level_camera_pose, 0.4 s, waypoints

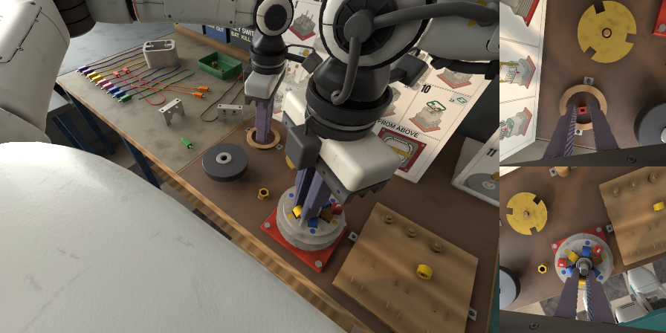R 86 308 176, 0 100 0, 37 0 -93, 13. L 34 380 423, 0 100 0, -35 0 -94, 24. Base. Camera 1252, 0 77 64, 100 0 0
R521577294500600500537500407013 L509595356500600500465500406024 B500500500

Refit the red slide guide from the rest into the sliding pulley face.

R521577294500600500537500407028 L509595356500600500465500406010
